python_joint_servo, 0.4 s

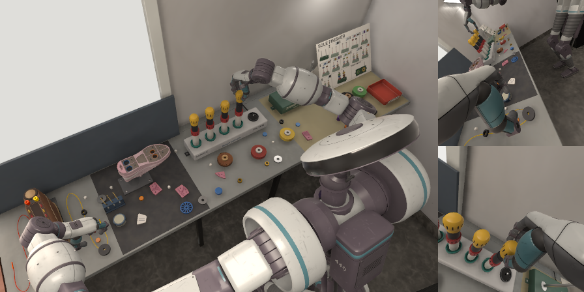R joints 74 41 -50 103 40 -84 46, 787 -182 286, 0 0 -100, 100 0 0, 35, tips 21 30 153, 33 86 154, 9 86 154. L joints 29 75 -17 74 115 -83 -97, 524 671 145, 1 -1 -100, -17 99 -1, 32, tips 24 -22 137, 24 -94 138, 9 -55 93. Torso joints 511. Base. Camera -110 476 1403, 50 -30 -81, -51 -86 1
right.servo_j([1.291, 0.707, -0.874, 1.798, 0.699, -1.471, 0.798])
right.gripper.move(0.035)
right.move_thumb(0.021, 0.030, 0.153)
right.move_index(0.033, 0.086, 0.154)
right.move_middle(0.009, 0.086, 0.154)
left.servo_j([0.511, 1.312, -0.297, 1.294, 2.013, -1.449, -1.695])
left.gripper.move(0.032)
left.move_thumb(0.024, -0.022, 0.137)
left.move_index(0.024, -0.094, 0.138)
left.move_middle(0.009, -0.055, 0.093)
torso.move(0.511)
base.move(0.000, 0.000, 0.000)

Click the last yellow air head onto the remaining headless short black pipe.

right.servo_j([1.290, 0.709, -0.873, 1.799, 0.700, -1.470, 0.798])
right.gripper.move(0.020)
right.move_thumb(0.023, 0.051, 0.147)
right.move_index(0.032, 0.075, 0.152)
right.move_middle(0.008, 0.075, 0.151)
left.servo_j([0.582, 1.175, -0.363, 1.160, 1.886, -1.491, -1.846])
